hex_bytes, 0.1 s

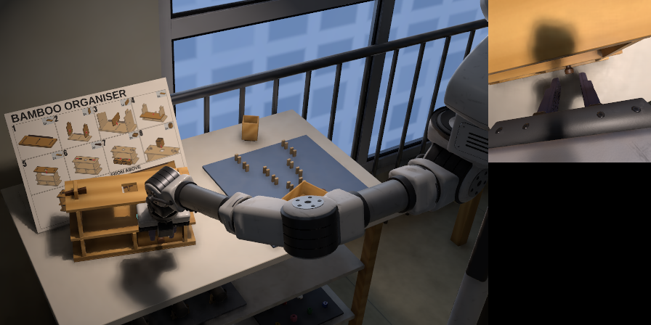R -156 1004 1125, -11 92 39, 97 1 25, 32. Base. Camera 1081, 2 58 82, 100 -3 0

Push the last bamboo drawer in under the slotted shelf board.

80185A7B38008008009D4800800800
